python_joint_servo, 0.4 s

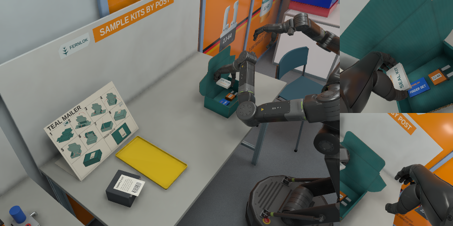R joints 64 50 -41 125 47 -83 45, 495 -190 340, 36 9 -93, 91 19 37, 67, tips 15 6 124, 21 88 125, 4 88 125, -12 89 122, -27 90 109. L joints 60 15 -54 91 25 -92 51, 563 43 173, 3 1 -100, -100 0 -3, 69, tips 15 -6 125, 21 -90 126, 4 -90 125, -13 -91 122, -27 -87 109. Torso joints 371. Base. Camera -64 1257 1125, 49 -57 -66, -77 -64 -2
right.servo_j([1.121, 0.874, -0.710, 2.174, 0.814, -1.446, 0.786])
right.gripper.move(0.067)
right.move_thumb(0.015, 0.006, 0.124)
right.move_index(0.021, 0.088, 0.125)
right.move_middle(0.004, 0.088, 0.125)
right.move_ring(-0.012, 0.089, 0.122)
right.move_little(-0.027, 0.090, 0.109)
left.servo_j([1.040, 0.257, -0.934, 1.590, 0.432, -1.609, 0.896])
left.gripper.move(0.069)
left.move_thumb(0.015, -0.006, 0.125)
left.move_index(0.021, -0.090, 0.126)
left.move_middle(0.004, -0.090, 0.125)
left.move_ring(-0.013, -0.091, 0.122)
left.move_little(-0.027, -0.087, 0.109)
torso.move(0.371)
base.move(0.000, 0.000, 0.000)

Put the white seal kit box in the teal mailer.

right.servo_j([1.119, 0.875, -0.709, 2.174, 0.814, -1.444, 0.786])
right.move_index(0.021, 0.087, 0.125)
left.servo_j([1.009, 0.269, -0.961, 1.583, 0.415, -1.556, 0.916])
left.gripper.move(0.054)
left.move_thumb(0.016, -0.025, 0.124)
left.move_index(0.021, -0.078, 0.126)
left.move_middle(0.004, -0.084, 0.125)
left.move_ring(-0.012, -0.087, 0.122)
